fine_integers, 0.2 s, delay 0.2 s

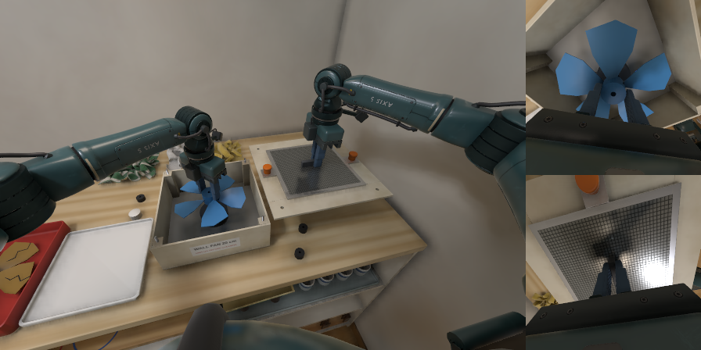R 534 -266 187, 0 0 -100, -100 -1 0, 9. L 550 36 117, 1 1 -100, -71 -71 -1, 41. Base. Camera 112 -19 532, 74 -17 -65, -22 -98 0
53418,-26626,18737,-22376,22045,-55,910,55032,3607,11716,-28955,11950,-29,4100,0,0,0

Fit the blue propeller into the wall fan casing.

53387,-26610,18908,-22355,22031,-57,14,55028,3608,10784,-28954,11951,-32,3126,2,1,1
